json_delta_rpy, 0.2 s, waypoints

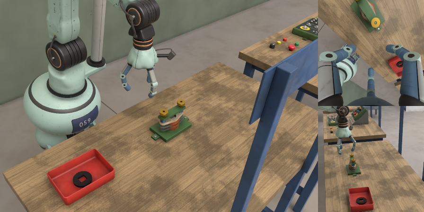R 353 5 202, 0 2 -100, 24 -97 -2, 80, tips 0 -48 147, 41 24 146, -41 24 147. Base. Camera 911 -649 791, -47 63 -61, 78 62 5

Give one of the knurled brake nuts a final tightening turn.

{"arm": {"position": {"x": -6.3, "y": -16.9, "z": 11.0}, "rotation": {"roll": -0.2, "pitch": 0.1, "yaw": 0.0}, "thumb": {"thumb_x": 0.0, "thumb_y": -0.2, "thumb_z": 0.0}, "index": {"index_x": 0.4, "index_y": 0.5, "index_z": -0.4}, "middle": {"middle_x": 0.2, "middle_y": -0.1, "middle_z": -0.2}}}
